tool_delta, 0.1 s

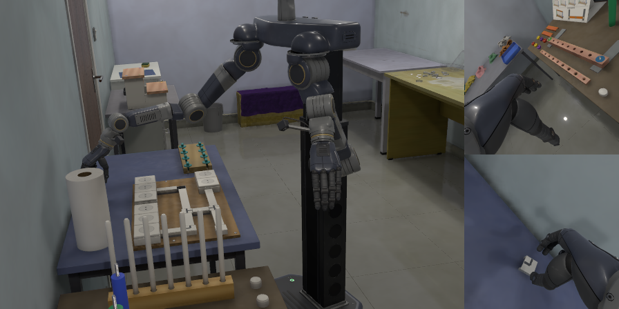R -548 709 1828, 0 100 0, -89 0 -45, 44, tips 15 17 124, 24 76 126, 7 76 126, -10 40 66, -21 39 59. L 193 556 1251, 0 100 0, 8 0 100, 96, tips 15 12 123, 21 -106 124, 4 -106 125, -13 -107 122, -28 -104 102. Base. Camera 772, -2 33 95, 100 6 0

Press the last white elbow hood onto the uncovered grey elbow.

R500500500500500500499t500500500i500501500m500500500r500500499l500500500 L500500500 B500500500
